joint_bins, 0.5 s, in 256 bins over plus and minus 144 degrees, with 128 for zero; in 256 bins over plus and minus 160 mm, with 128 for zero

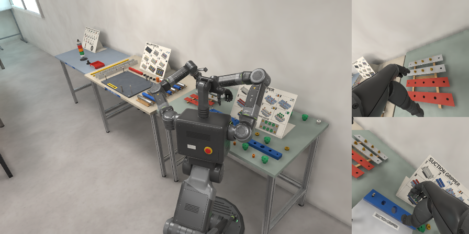R joints 139 9 -107 107 95 -86 114, 428 9 1038, -1 0 -100, 92 -38 0, 54, tips 15 12 125, 21 81 126, 4 82 125, -12 82 122, -27 84 109. L joints 103 44 -74 84 67 -84 42, 621 264 1044, 0 0 -100, -100 -9 0, 96, tips 15 12 123, 21 -106 124, 4 -106 125, -13 -107 122, -28 -104 102. Torso joints 220. Base. Camera -1193 -496 2066, 73 40 -55, 42 -90 -11

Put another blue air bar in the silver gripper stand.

129 128 128 129 128 128 129 143 128 128 128 128 128 128 128 128 128 128 128 128 128 128 128 128 129 128 129 128 128 128 255 128 128 128 128 128 128 128 128 128 128 128 128 128 128 128 128 106 136 128
